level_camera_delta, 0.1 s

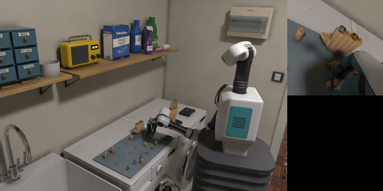R 83 856 1490, 0 100 0, -60 0 80, 10, tips 16 33 124, 23 59 125, 6 58 126, -10 40 61, -21 40 55. Base. Camera 1761, 1 35 94, 100 -3 0

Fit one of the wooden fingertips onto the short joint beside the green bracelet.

R516480495500475500490t500509498i499494498m500495498r500500498l500500498 B500500500
